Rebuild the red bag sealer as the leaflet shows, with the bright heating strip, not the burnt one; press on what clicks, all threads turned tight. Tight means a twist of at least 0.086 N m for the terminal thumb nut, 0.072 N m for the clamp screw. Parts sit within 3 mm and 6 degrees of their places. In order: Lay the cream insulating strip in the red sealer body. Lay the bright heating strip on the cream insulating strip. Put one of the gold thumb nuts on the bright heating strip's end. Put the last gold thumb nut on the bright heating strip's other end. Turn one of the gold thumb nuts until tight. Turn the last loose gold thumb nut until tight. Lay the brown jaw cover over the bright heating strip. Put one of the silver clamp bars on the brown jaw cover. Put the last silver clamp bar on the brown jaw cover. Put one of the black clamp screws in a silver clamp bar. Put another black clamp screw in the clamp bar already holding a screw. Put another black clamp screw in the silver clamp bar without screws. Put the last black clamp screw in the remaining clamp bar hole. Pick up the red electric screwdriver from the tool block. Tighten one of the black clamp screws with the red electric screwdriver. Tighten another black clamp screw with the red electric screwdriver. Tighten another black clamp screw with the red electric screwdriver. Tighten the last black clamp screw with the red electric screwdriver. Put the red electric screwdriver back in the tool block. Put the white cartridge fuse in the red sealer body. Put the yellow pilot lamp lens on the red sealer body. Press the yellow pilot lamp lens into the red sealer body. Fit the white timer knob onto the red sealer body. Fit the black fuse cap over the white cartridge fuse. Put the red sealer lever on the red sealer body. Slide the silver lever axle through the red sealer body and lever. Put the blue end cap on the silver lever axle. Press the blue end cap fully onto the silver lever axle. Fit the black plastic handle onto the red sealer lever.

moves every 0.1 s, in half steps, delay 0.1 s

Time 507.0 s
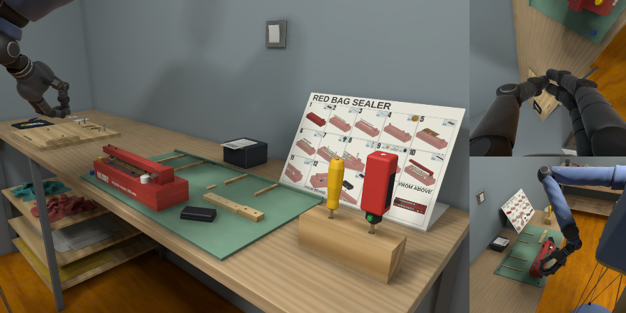C517 R366539523511565576467574442000t500492676i515506678m485506678e460435468

R460482514506482484500e511546480
R460482514508484483500e509546485
R462482513508484483500e504542480
R463480515507484481500e502538486
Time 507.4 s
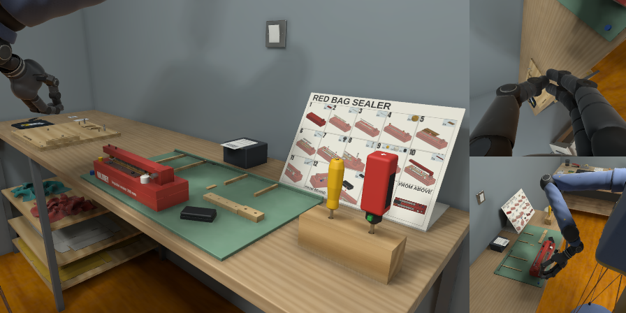C517 R359536526509560579483579442000t500492676i515506678m485506678e463451461

R467480515506486480500e499540492
R471478513506486480500e494528492
R473478512505486478500e495526494
R480478514506488475500e491532491
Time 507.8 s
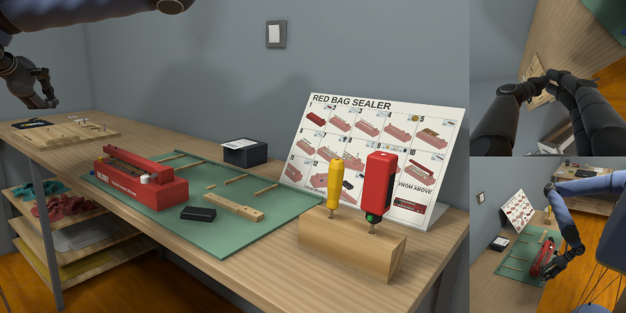C517 R355533529510556582502582443000t500492676i515506678m485506678e463468454

R483478512506490475500e490528492
R488480512504490474500e493528490
R494484511501492473500e496532486
R500486509500492471500e493532484
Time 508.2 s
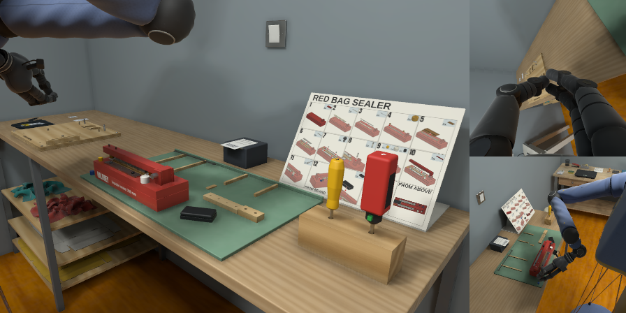C517 R354530532515553584522581445000t500492676i515506678m485506678e461482446

R502488505500492471500e491532484
R509490505498494472500e491536480
R512494503496496471500e489542472
R516496502496496471500e486542469
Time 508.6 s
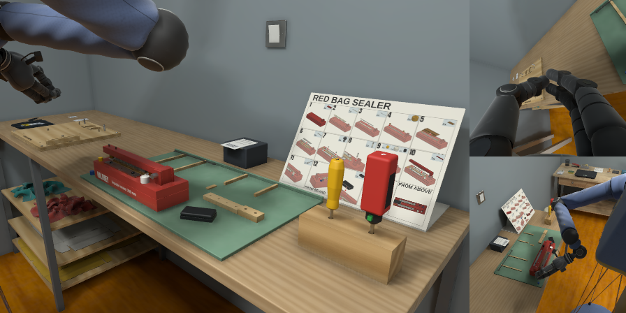C517 R356528533521551583541573445000t500492676i515506678m485506678e457495439

R517500499493496470500e487544471
R520502495491496471500e487544466
R522504495490498474500e485544463
R523506492488498474500e486540465
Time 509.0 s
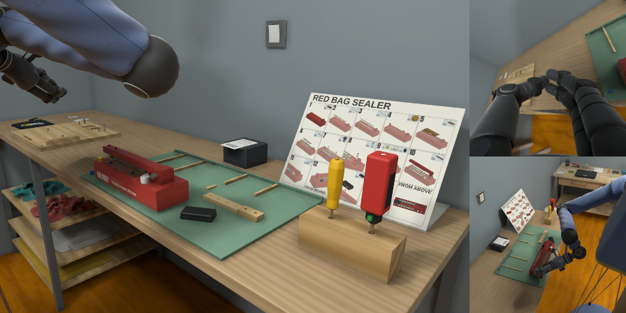C517 R362529532530551581557559442000t500492676i515506678m485506678e453508430

R522510490488498473500
R524512489486498473500
R523512487485498476500
R524514485486498478500
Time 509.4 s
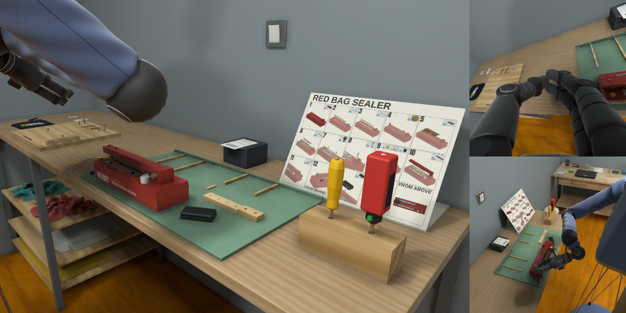C517 R368531530538554575567540438000t500492676i515506678m485506678e447519421

R524514485486498478500e490524469
R521516484484498479500e488526468
R521514484485498481500e483528466
R519514483486498484500e483526466
